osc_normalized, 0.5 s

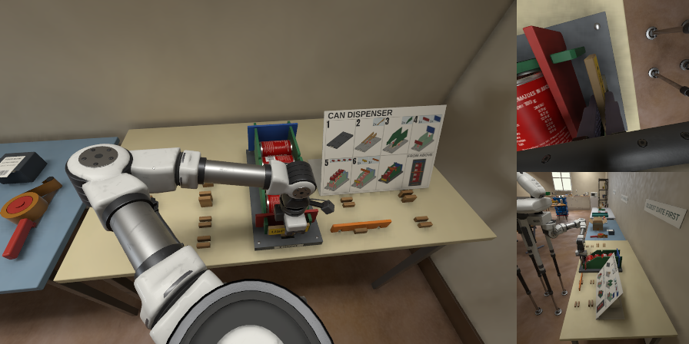R 538 -121 71, 0 0 -100, -100 -1 0, 8. Base. Head -5 48. Camera 249 -7 650, 67 -6 -74, -9 -100 0

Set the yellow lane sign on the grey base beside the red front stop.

[-0.011, -0.008, -0.129, 0.000, 0.000, 0.000, 1.00, 0.000, 0.000, 0.000, 0.000, 0.000]
